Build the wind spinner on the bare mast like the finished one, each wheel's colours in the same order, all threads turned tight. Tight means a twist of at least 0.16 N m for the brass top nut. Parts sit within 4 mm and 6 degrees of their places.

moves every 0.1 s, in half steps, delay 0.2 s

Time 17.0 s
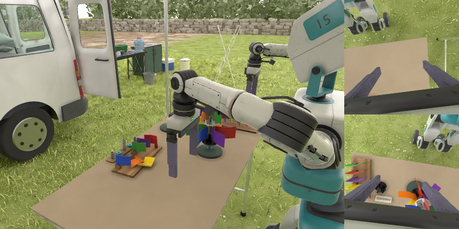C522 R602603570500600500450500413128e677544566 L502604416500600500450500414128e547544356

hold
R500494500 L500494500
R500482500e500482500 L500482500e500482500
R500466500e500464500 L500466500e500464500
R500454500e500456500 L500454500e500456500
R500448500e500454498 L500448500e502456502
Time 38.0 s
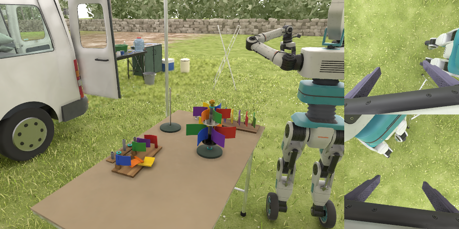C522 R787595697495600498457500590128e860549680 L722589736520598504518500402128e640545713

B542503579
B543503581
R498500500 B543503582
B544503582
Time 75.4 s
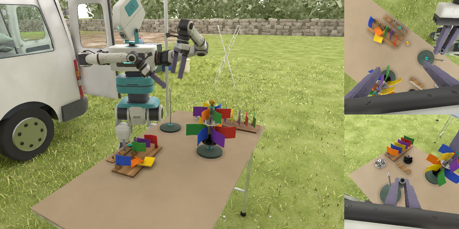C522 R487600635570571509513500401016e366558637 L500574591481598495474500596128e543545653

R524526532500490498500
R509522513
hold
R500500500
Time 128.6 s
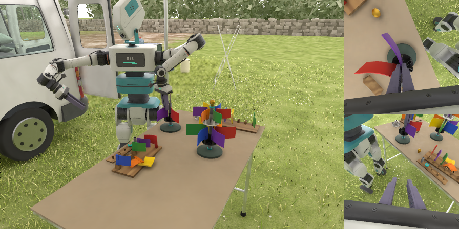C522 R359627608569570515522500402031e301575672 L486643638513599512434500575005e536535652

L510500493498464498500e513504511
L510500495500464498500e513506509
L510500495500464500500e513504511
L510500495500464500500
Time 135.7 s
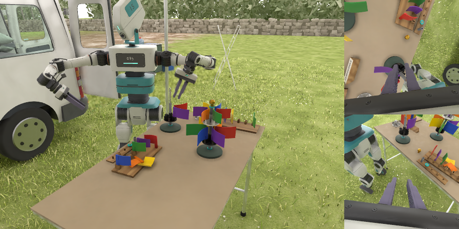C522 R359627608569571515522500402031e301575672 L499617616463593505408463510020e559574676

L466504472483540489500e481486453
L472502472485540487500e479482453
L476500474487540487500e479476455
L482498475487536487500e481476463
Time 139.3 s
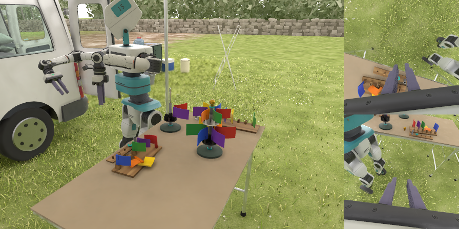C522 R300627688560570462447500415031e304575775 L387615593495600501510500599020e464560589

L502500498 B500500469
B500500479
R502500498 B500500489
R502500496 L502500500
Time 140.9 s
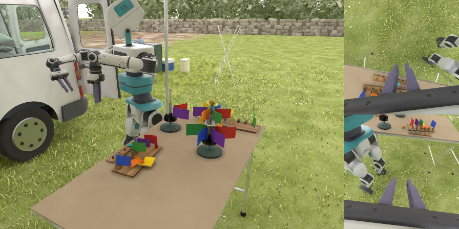C522 R305627699558570459443500418031e313575785 L387615599495600501515500599020e464560592

B490500511
B490500511
B491500511
B491499510
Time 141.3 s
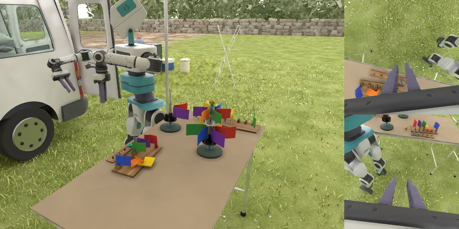C522 R310627697560570461446500416031e314575783 L395615600495600501512500599020e472560595

B492499509
B493500508
B494500506
B495500505
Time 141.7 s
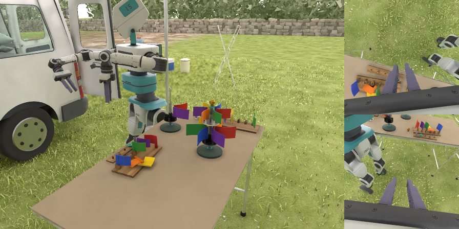C522 R313627696561570463448500414031e315575782 L401615601495600501509500600020e478560599

L500500500 B496500504
B498500503
hold
hold
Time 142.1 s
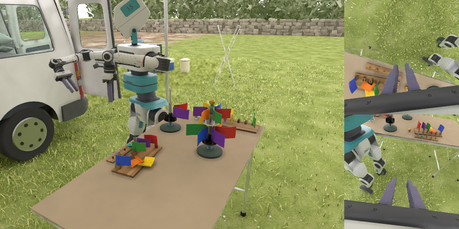C522 R315627695561571464449500414031e316575782 L404615602495600501508500600020e482560601

hold
hold
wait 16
B500500507
B500500523
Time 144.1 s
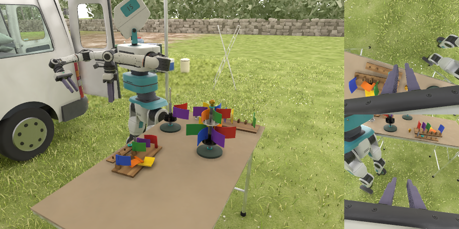C522 R315627695561570464449500414031e316575782 L404615602495600501508500600020e481560601

R502500498 B500500539
L504500498 B500500547
B500500543
B500500528
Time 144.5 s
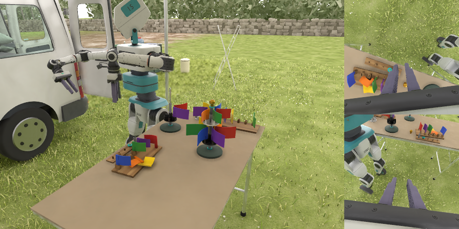C522 R319627685564570469457500410031e311575769 L415615599495600500499500600020e495560605

hold
R496500502 L496500502 B497500500
B496500498
hold
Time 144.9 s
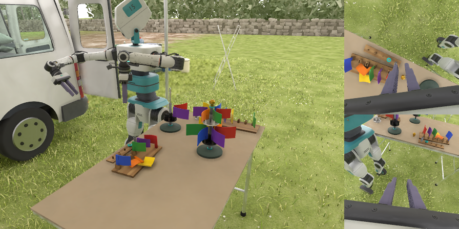C522 R323627676566571474464500407031e309575762 L425615598495600500492500600020e502560609

hold
hold
hold
hold
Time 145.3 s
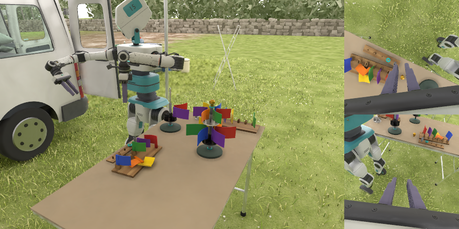C522 R323627677566571474463500407031e310575763 L425615599495600500493500600020e501560609

hold
hold
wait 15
R498478500502500506500
R496454502505500514500
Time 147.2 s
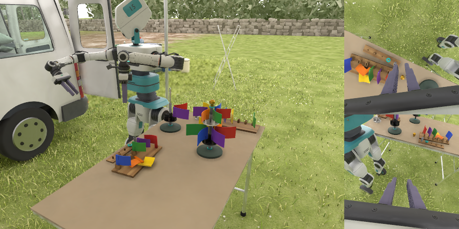C522 R323627677566570474463500407031e310575763 L425615599495600500493500600020e501560609

R496430502507500522500
R494416502512500525500
R494408502512500527500
R494406502512500527500
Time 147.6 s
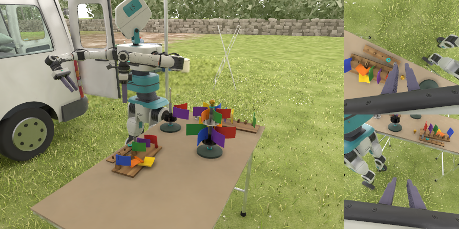C522 R322615678557579477463499407031e310567763 L425615599495600500493500600020e501560609

R492406503512500527500e508436475
R492406503512500527500
R492406503512500529500
R494410502512498527500
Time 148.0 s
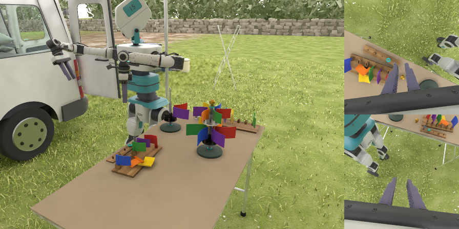C522 R320594678538591485463500407031e312553757 L425615599495600500493500600020e501560609

R494426502509498521500e520442473
R496448500505500516500e519450485
R498474502503500508500e512472493
Re504490498
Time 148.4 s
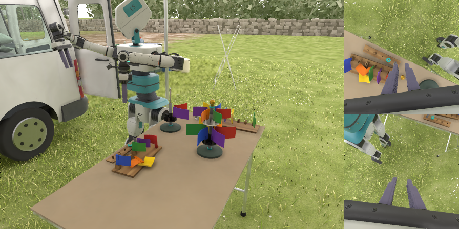C522 R319576679520598492463500407031e316541751 L425615598495600500493500600020e501560609

hold
hold
R500500500 B500500501
B500500507
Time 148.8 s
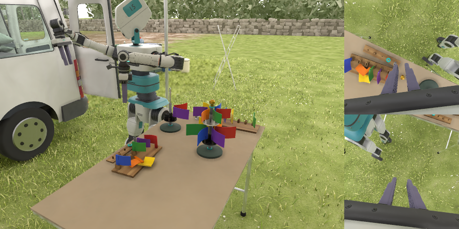C522 R318574679518598493463500407031e316540751 L425615599495600500493500600020e501560609

B500500519
R500500498 L502500500 B500500533
R502500496 B500500546
B500500556
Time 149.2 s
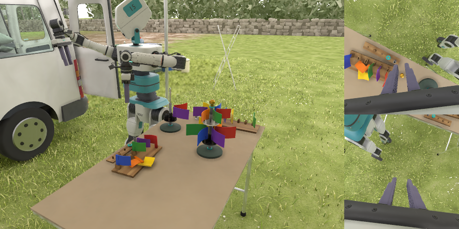C522 R321574672519598493468500405031e315540744 L432615598495600500487500599020e508560613

L502500500 B500500564
R502500500 L502500500 B500500569
B500500572
B500500572
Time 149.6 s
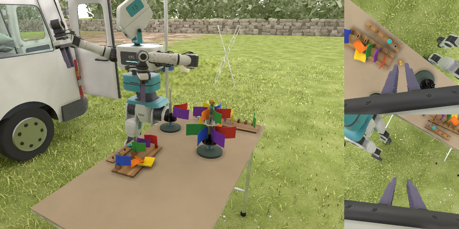C522 R335574650520598497487500401031e315540719 L458615599495600499468500595020e530560628

R500500500 B500500569
B500500563
B500500555
R498500500 B500500544
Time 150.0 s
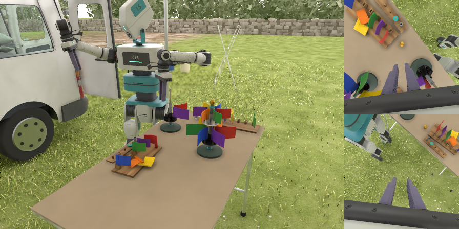C522 R355574629520598502509500400031e321540693 L486615605495600498449500586020e550560649

L498500500 B500500532
B500500519
R496500502
L498500498 B497500495
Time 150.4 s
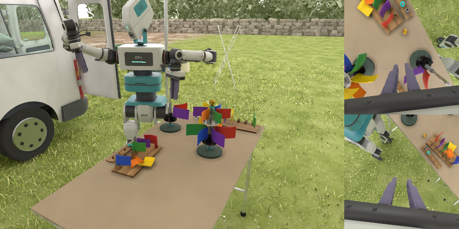C522 R367574620519598504519500402031e326540680 L499615611496600497440500580020e558560661

B493500487
B489500481
B484500474
R498500502 L498500500 B480501467
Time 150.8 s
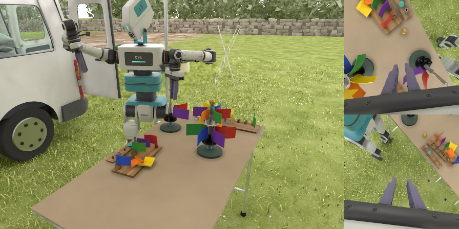C522 R363574626520598503516500401031e324540687 L495615611496600498443500582020e556560659

B477501461
B473501455
B469501449
L500498502 B466502443
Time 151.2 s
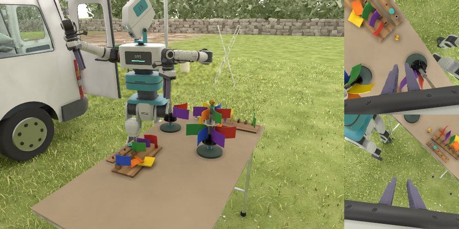C522 R353574646520598501504500400031e321540712 L482615615496600498453500588020e548560656

B464502438
B461503433
L498500500 B459503430
R500498502 B457503426
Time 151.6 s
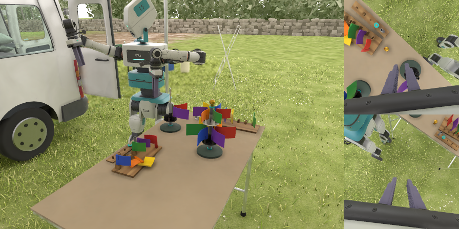C522 R341574680520598497485500401031e323540751 L463615626495600499471500596020e535560653

B455503423
R500500502 B453503421
B453503420
B452504419
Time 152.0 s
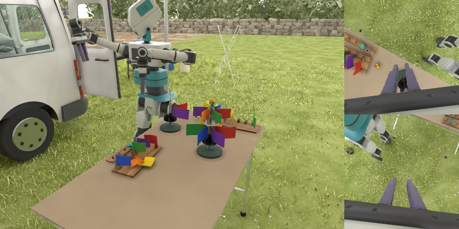C522 R337574725519598492462500407031e336540798 L442615643495600500494500600020e519560653

B452504419
B452504419
B453504419
B454503421
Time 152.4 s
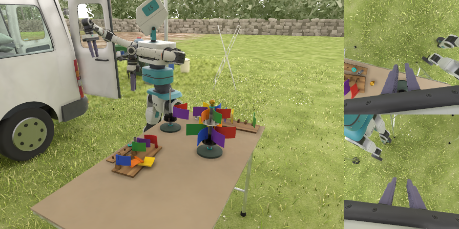C522 R343574767516598488443500418031e354540832 L427615664495600501516500599020e506560655

B455503424
B457503427
B459503430
L500500498 B461502434
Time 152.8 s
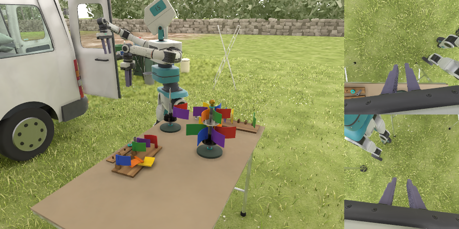C522 R359574810513598485424500434031e387540871 L416615689496600502539500592020e491560662

B464502438
R500500498 B467502443
B470502449
B474501455
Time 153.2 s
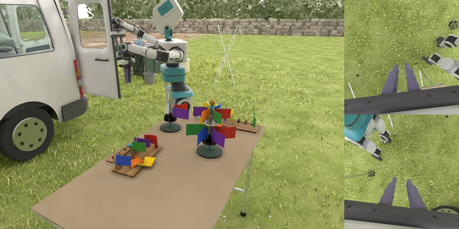C522 R381574841509598482413500451031e421540896 L412615712496600503557500582020e479560670

L500500498 B477501461
B481500468
R498500498 B485500475
L500502498 B489500482
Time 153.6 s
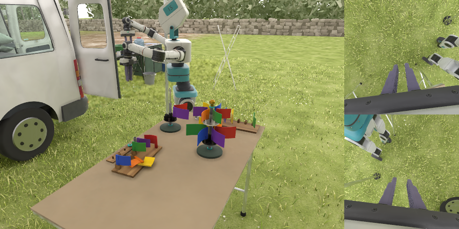C522 R400574861507598481407500464031e452540911 L412615728497600503568500573020e472560679

L500502498 B493500488
hold
B500500504
R498502498 B501500514
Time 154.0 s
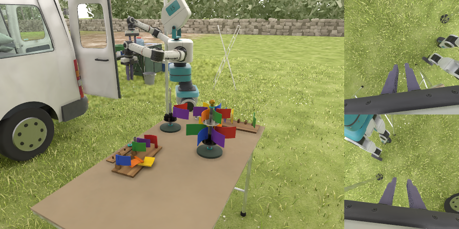C522 R405574865506598481405500468031e459540914 L413615732497600504571500570020e470560681

L500500498 B500500523
L502500498 B500500531
R500498498 L502500498 B500500540
B500500548
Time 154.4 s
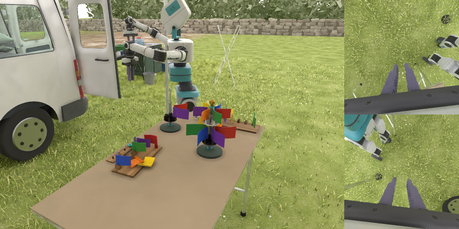C522 R401574857508598482408500462031e452540909 L418615725497600503566500575020e479560677

R500500498 B499500555
L502500498 B500500561
B500500566
R500500498 B500500571
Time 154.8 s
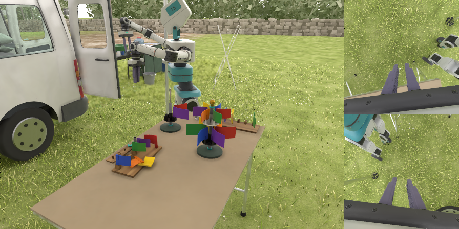C522 R395574839510598483414500449031e440540899 L430615710496600503555500583020e494560672

B500500575
B500500577
B500500578
B500500579
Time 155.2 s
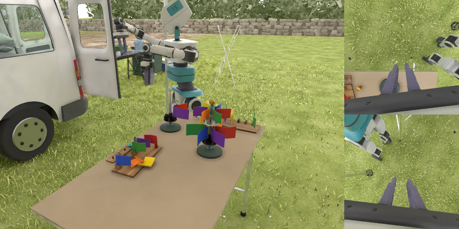C522 R391574805514598486430500429031e417540872 L458615689495600502532500595020e532560669

B500500579
B500500577
R500500500 B500500574
B500500570
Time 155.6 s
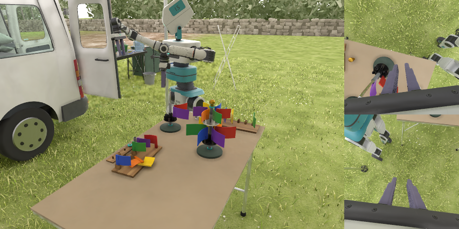C522 R395574772517598490449500414031e404540844 L488615676495600501508500600020e565560675

B500500565
B500500559
B500500553
B500500545
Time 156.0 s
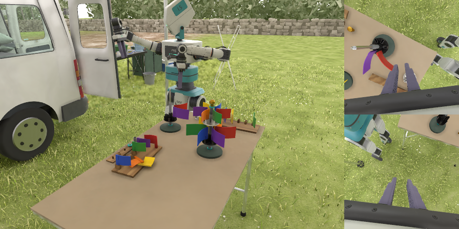C522 R404574746519598494468500405031e399540818 L515615672495600500488500599020e591560686

R498500502 L498500500 B500500537
B500500529
B500500520
B500500511
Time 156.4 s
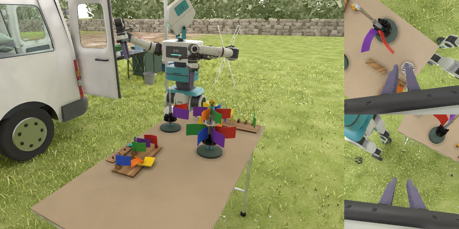C522 R412574732519598496479500402031e398540803 L531615671495600499476500597020e605560695

R498500502 L498500500
hold
hold
L500500500
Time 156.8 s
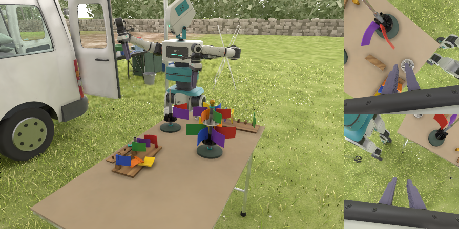C522 R413574731519598496481500402031e398540801 L533615672495600499474500597020e606560696

hold
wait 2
L524508496502492498500
L552516492504484496500
L576524491506478494500
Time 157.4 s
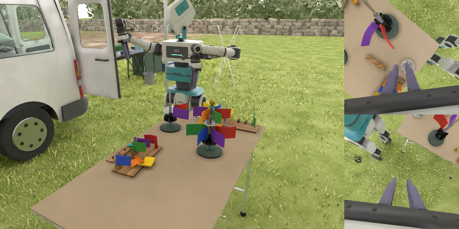C522 R413574731520598496481500402031e398540801 L533615671495600499473500596020e608560697

L593530488505472492500
L599532487505468492500
L599532487505468492500
L599532487507468491500
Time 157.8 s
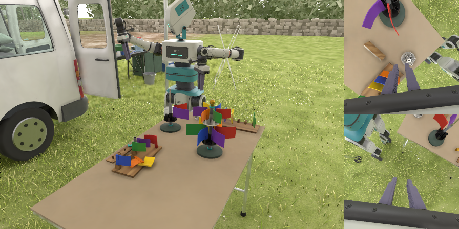C522 R413574731520598496481500402031e398540801 L551621669500600503455498589020e618564703

L599532487507468491500
L599532487505470492500
L597536487505470492500
L595538487507470491500
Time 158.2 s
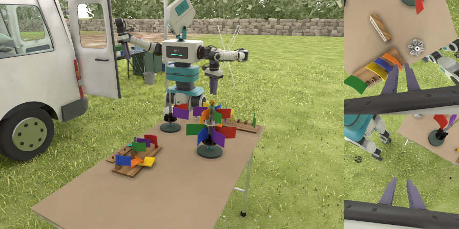C522 R413574731520598496481500402031e398540801 L574628666504600509435496576020e627567711

L593542488507470491500
L587550488505472492500
L580556491503476492500
L552556494502484494500
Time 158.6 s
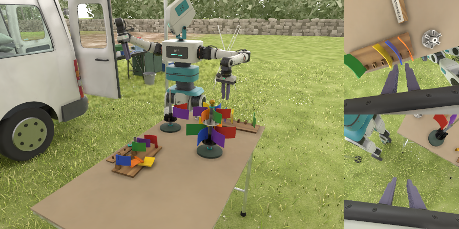C522 R413574731520598496481500402031e398540801 L595637663507598516419497558020e632569716

L524548496500492496500
L508528497
hold
hold
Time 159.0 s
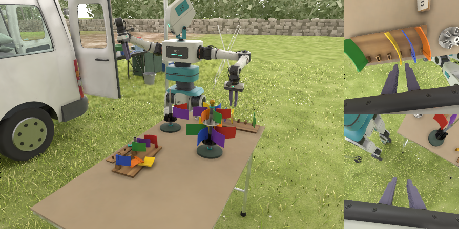C522 R414574731520598496481500402031e398540801 L604648662509598518413499549020e632570716

hold
hold
hold
L498518502
L498538504
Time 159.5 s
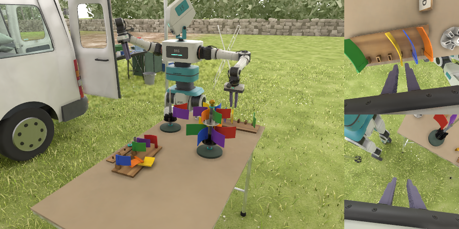C522 R413574731520598496481500402031e398540801 L605649662509598518413499549020e632571716

L500544502
L500538500
L498522502
hold
